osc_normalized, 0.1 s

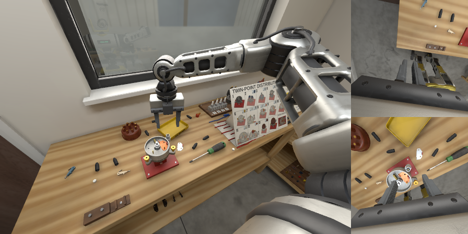R 441 -168 200, 0 0 -100, -33 -95 0, 65. L 330 300 290, 0 -1 -100, -9 -100 1, 14. Base. Head -27 38. Camera 117 -39 505, 71 -35 -61, -45 -89 0

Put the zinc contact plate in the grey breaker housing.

[0.008, -0.026, -0.004, 0.000, 0.000, 0.119, -0.18, 0.000, 0.000, 0.000, 0.000, 0.000, 0.000, 0.75, 0.000, 0.000, 0.000, 0.000, 0.000]
